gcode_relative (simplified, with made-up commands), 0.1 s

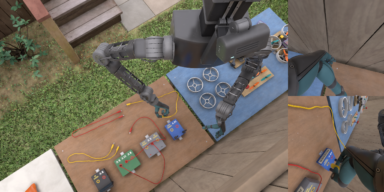R 291 -187 124, 83 6 -56, -23 94 -24, 0, tips 19 37 106, 19 57 108, 7 45 63, -11 43 55. L 396 106 174, 25 -58 -78, -44 -78 44, 96, tips 15 12 123, 21 -106 124, 4 -106 125, -13 -107 122. Base. Camera 545 -295 1530, -28 -1 -96, 2 100 -2

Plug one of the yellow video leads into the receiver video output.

T1 G91 G1 X11.7 Y12.8 Z-2.9 A5.1 B-1.5 C-1.3 S0.0
T1 M100 (thumb) 0.3 -2.1 1.8
T1 M100 (index) 0.1 1.4 1.1
